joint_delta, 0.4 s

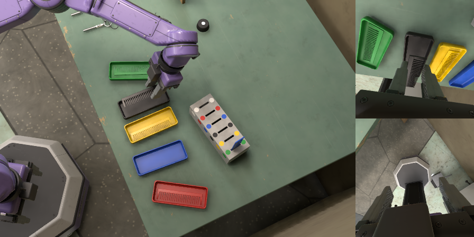R joints 139 37 72 118 98 104 -139, 356 -84 216, 0 0 -100, 0 -100 0, 94. L joints 108 34 57 57 94 117 9, 573 273 72, -34 -22 -92, 54 -84 0, 29. Torso joints 653. Camera 694 -160 1098, -4 33 -94, 99 15 1

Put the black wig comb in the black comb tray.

R500501500501500500500500 L452502510499509445521495
